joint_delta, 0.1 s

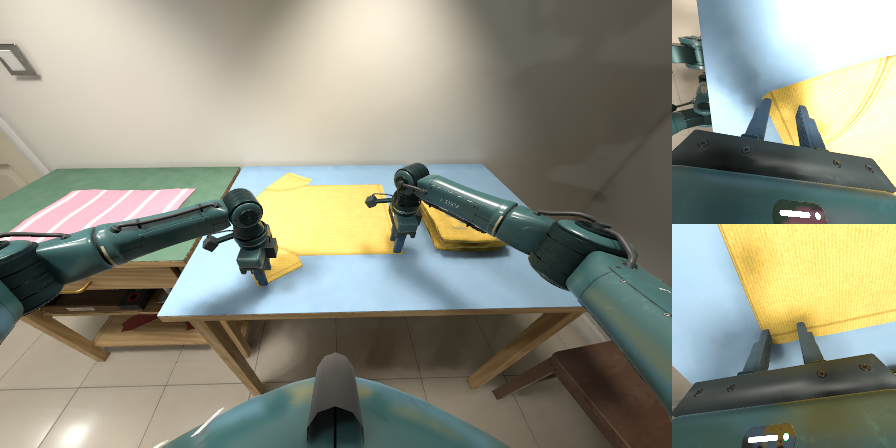R joints 72 24 -77 62 -107 86 -54, 579 -172 144, 0 0 -100, 100 1 0, 36. L joints 70 40 -83 96 73 -85 -33, 472 178 145, 2 0 -100, 100 2 2, 36. Torso joints 360. Base. Head 0 41. Camera 112 0 625, 75 0 -66, 0 -100 0

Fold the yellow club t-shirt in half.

R499497499493501499493501 L497499499497498503496501 B500500500
